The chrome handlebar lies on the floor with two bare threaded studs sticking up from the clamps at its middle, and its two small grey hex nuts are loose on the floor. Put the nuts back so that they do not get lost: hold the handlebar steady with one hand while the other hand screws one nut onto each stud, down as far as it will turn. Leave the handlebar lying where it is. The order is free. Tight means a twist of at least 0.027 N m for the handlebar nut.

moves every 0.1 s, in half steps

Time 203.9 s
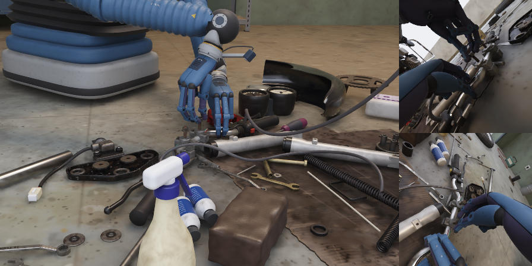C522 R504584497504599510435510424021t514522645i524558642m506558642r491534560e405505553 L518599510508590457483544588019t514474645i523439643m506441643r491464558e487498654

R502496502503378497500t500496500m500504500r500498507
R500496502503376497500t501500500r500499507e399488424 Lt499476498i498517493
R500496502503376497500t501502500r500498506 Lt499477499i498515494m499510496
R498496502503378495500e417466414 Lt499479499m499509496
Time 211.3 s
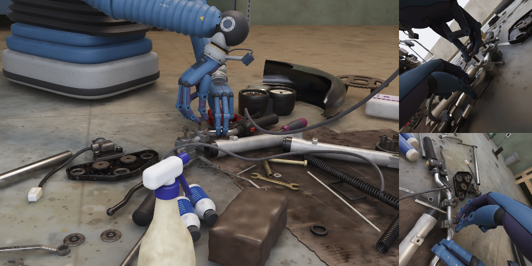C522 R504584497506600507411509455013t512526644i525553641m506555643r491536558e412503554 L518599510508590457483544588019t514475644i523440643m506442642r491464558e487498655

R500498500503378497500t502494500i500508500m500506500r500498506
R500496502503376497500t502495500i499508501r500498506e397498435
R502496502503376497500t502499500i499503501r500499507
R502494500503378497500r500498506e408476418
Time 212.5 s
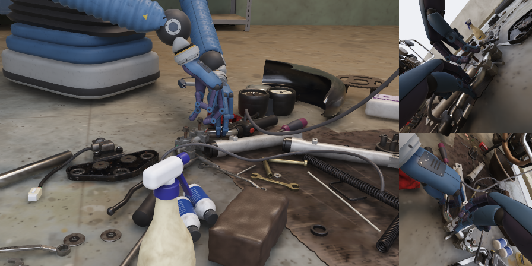C522 R504584498486599503597514481023t515522645i524561642m506561643r491531570e375481506 L518599510508590457483544588019t514475644i523439643m506442642r491464558e487498654

R498494500503430497500e536444449
R498496502503430497500
R498494498502430498500
R498496502503430497500
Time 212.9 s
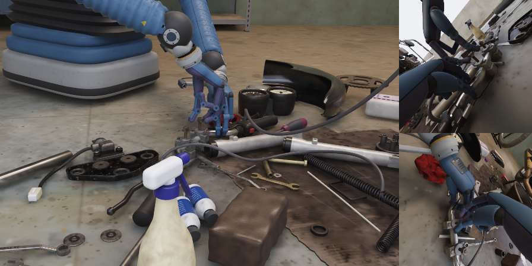C522 R503584497487599498594513532023t515522645i524561642m506561643r491531570e381471498 L518599510508590457483544588019t514474644i523439643m506442642r491464558e487498655

R500494502503428497500
R500494502504420499500
R499496504502410500500 Lt499476498i499515494m499510496
R497498507502400500500e582498521
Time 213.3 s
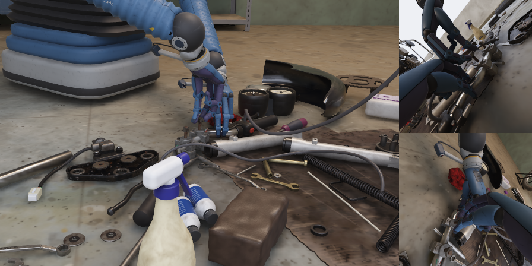C522 R504583496492599494561510578021t515522645i524560642m505556641r491531570e391471499 L518600510508590456483545588019t514473644i523439643m506441643r491464558e487498655

R496502509502388500500m501506501 Lt499479498
R496504511500378500500m502508501 Lt498481499i498516494
R497498503500378500500m501503500e608482527 Lt499481499i498517494
R498494500500410502500m500499500 Lt499481499m500510496
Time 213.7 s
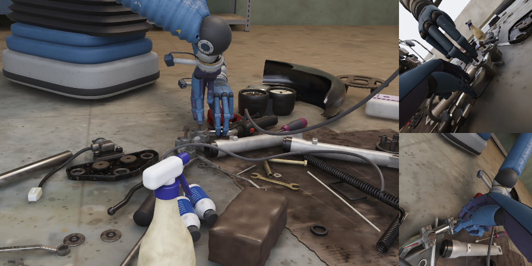C522 R503584498501600493482507598025t516521645i524560642m507563642r491531570e409468503 L518600510508590456483544588019t514474645i524439643m506441643r491464558e487498655

R502494500498458502500 Lt499480499
R498498500498488502500 Lt499478499
Rt500502500
Lt499477498
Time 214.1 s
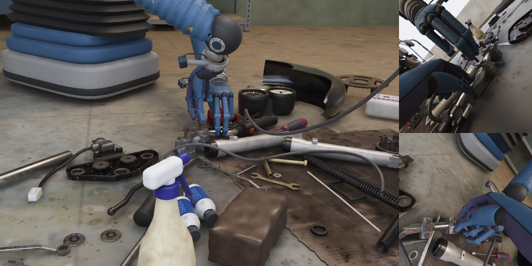C522 R504584498502600493464507593024t515521644i524560642m506561642r491531570e414467504 L518599510508590457483544588019t514474645i524439643m506441643r491464558e487498655

Lt499473497i497519493m500512495
Rt500501500m500499500 Lt499472496i497519492m500513494
R500496500498502500500i500496500m500496500
R500496500498504500500t501500500i500495500m500495500 Lt499473497m500512494
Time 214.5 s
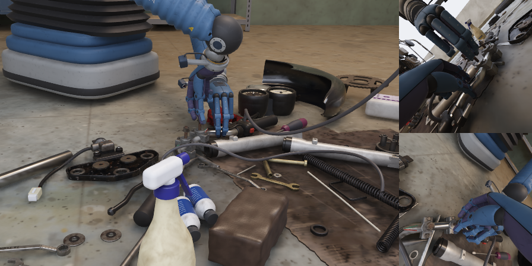C522 R504584497501600492464508593022t515522644i524558642m506558642r491531570e414467504 L518599510508590457483544588019t514474644i523439643m506441643r491464558e487498655

R498496500500508500500t501500500i500495500m500495500 Lt499474498i498518493
R498496502500514500500t499500500i500495500m500495500 Lt499477498i498516494m499510495
R500496502500528500500t500503500i500499499m500499499 Lt499478498
R500496502498544500500t500508500i499498498m500498498r500500498 Lt499479499m499509496
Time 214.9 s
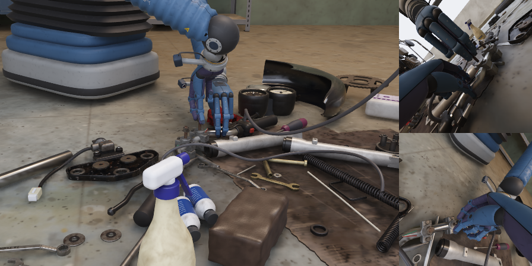C522 R504584497500600492480508598017t515522644i524553642m506554642r491531570e411468504 L518599510508590457483544588019t514474644i524439643m506442643r491464558e487498655

R498498500498568500500t501515500i499497498m500497497r500500496 Lt499479499
R500498502496596501500t501517500i499495498m499495497e432516489
R500498502497610503500r500500496 Lt499477498m500510496
R500496502498606500500t503516500i499494499m500495499r500501496 Lt500475497i498517493m500511495
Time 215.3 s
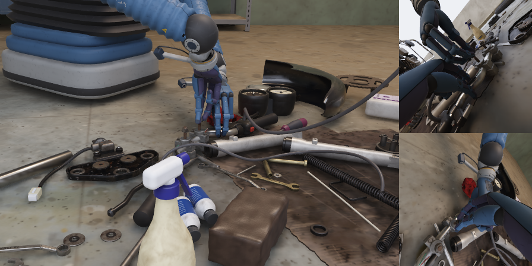C522 R503584497492599492546511588010t512527645i523551640m507552640r491532565e398470501 L518599510508590457482544588019t514474645i523439643m506441643r491464558e487498655

R500498502498598498500e430510489 Li498516494
R504498499498590500500i500497499r500501497 Lt499475498
R504500501498582502500t502511499m498492495r500501497 Lt499479499i498516494
R502500502497576503500t501512499m499490495r500501497e466514505 Lt499482499i498515494m499511495
